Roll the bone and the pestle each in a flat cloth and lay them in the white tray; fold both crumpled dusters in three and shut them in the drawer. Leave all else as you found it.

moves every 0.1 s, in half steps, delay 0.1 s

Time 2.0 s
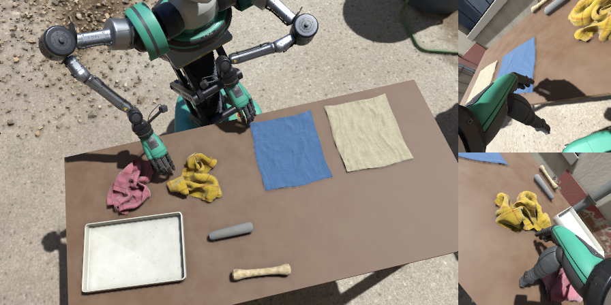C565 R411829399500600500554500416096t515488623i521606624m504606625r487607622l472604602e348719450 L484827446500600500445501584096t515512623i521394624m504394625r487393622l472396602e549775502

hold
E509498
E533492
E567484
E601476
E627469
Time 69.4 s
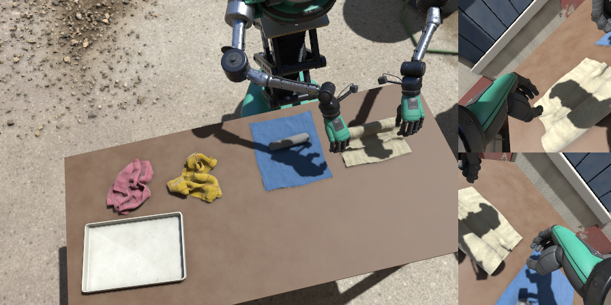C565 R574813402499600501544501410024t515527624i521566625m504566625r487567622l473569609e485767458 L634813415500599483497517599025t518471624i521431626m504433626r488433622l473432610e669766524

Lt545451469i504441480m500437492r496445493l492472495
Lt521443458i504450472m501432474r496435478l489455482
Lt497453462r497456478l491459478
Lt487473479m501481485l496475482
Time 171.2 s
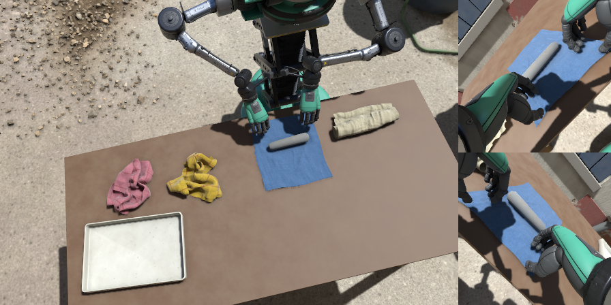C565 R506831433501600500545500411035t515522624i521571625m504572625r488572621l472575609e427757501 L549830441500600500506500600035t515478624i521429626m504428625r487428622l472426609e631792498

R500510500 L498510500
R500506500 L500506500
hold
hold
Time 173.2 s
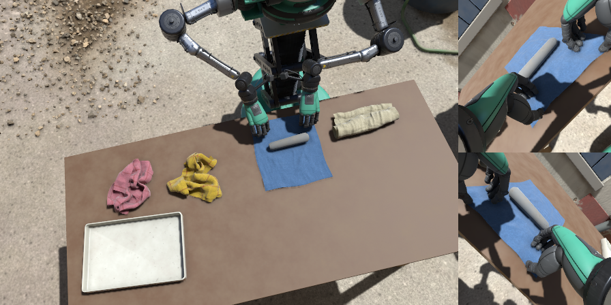C565 R506835433500600500545500411035t515522624i521571625m504572625r488572621l472575609e428758499 L549834441500600499506501600035t515478624i521429625m504428625r487428622l472426609e630794499

R501504494m500496500r500496500l501494500 L499504494t500496500i500505500r500505500l500505500
R504504493500500500500t501504500i500496500m500496500r500496500l501495500 L499504494t500496500i500505500m500505500r500505500l500505500
R504504493t501504500m500496500r500496500l500495500 L499504494t500496500i500504500m500505500r500505500l500505500
Ri500496500m500496500r500496500l500496500 L501504494t500496500i500505500m500505500r500505500l500505500
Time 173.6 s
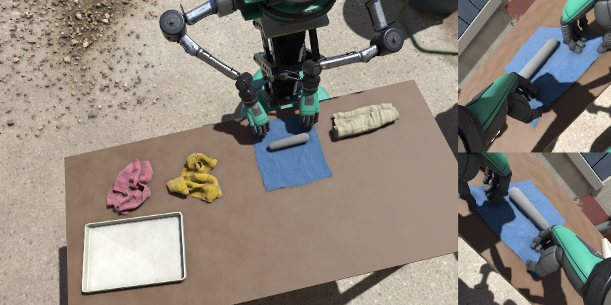C565 R506835433500600500545500411026t514525624i521566625m504566625r488566621l473566609e428758499 L549834440500600499506501600025t515474624i521434625m504435625r487435622l472433609e630793498

R501504494t501505500i500496500m500496500r500496500l500496500 L501506494t500496500i500505500m500505500r500505500l500505500
R501504494i500496500m500496500r500496500l500496500 L501506494t500496500i500505500m500505500r500505500l500505500
R502504492t500505500i500496500m500496500r500496500l500496500 L501506494t500496500i500505500m500505500r500505500l500505500
R502504492t500505500i500496500m500496500r500496500l500496500 L501504494t500495500i500505500m500505500r500506500l500505500
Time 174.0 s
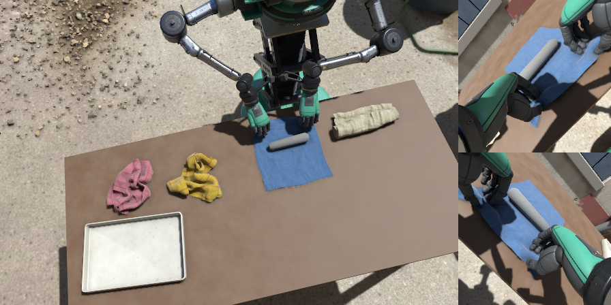C565 R507835432500600500545500411018t515528624i521561625m504561625r488561621l472561609e429758498 L549834439500600499506501600015t515470624i521440625m504441625r487441622l472439609e629793498

R502504492t500505500i500496500m500496500r500496500l500496500 L501506494t500495500i500505500m500505500r500506500l500505500
R502504492t500505500i500496500m500496500r500496500l500496500 L501506494t500495500i500506500m500505500r500506500l500505500
R502504492t500506500i500496500m500496500r500496500l500496500 L501506494t500495500i500506500m500505500r500506500l500506500
R504504493t500506500i500496500m500495500r500496500l500495500 L501506496t500495500i500506499m500505500r500505500l500506500
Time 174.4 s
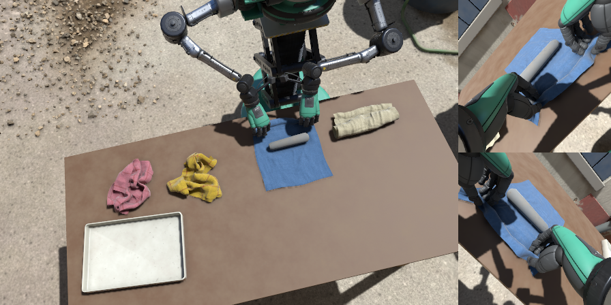C565 R507835431500600500545500411009t515533625i521556625m504556625r488556621l472556609e429758497 L549834437500600499506501600004t515465624i521445626m504447625r487449622l472446609e629793498

Rt500506500i500495500m500495500r500495500l500495500 L501506496t500495500i500507499m500506500
Rt500506500i500495500m500495500r500495500l501495500 Lt500494500
Rt501506500i500495500m500495500r500495500 Lt500493500
Rt501507500i500494499m500495500r500496500 L500506500t501491497m501503498
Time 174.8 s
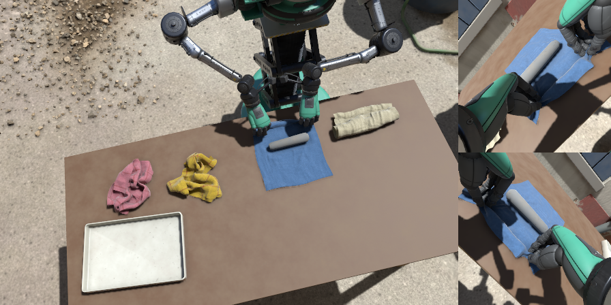C565 R508835430500600500545500411000t514537625i521552626m504551626r488550622l472550609e430759496 L549834437500600499506501600000t514463626i521450625m503451626r487453622l472451609e629793497

Rt502515495i499492497m500496498 Lt502479492i499510496m501507497
Rt503527489i498486494m501492495 Lt504469486i498516493m501510495
Rt504536483i498481492m501489494 Lt504466484i497518492m501510494
hold
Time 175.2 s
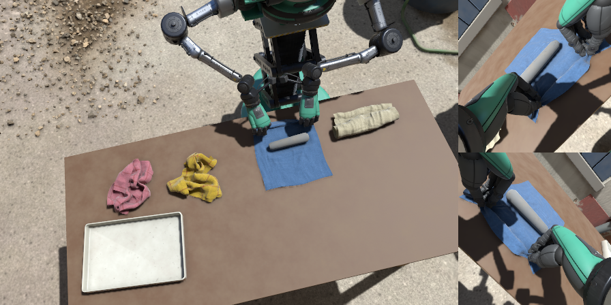C565 R508835430500600500545500411000t514538626i520551626m504550626r488547622l473549609e430759496 L549834437500600499506501600000t514461625i521450626m502452626r487453622l472451609e629793497

Lm503509495
L502504500
hold
hold
